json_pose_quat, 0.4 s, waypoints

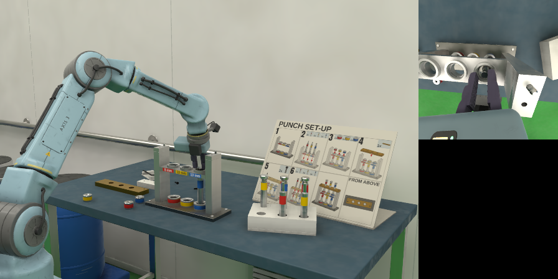R 658 -63 158, 32 10 -94, 25 -97 -2, 18. Base. Camera -463 -901 497, 80 58 -18, 59 -81 0
{"arm": {"position": [0.658, -0.063, 0.158], "rotation": [0.030, -0.978, -0.122, -0.169], "gripper": 0.018}, "base": [0.000, 0.000, 0.000]}

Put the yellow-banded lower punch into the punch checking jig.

{"arm": {"position": [0.658, -0.067, 0.220], "rotation": [0.026, -0.976, -0.103, -0.188]}}
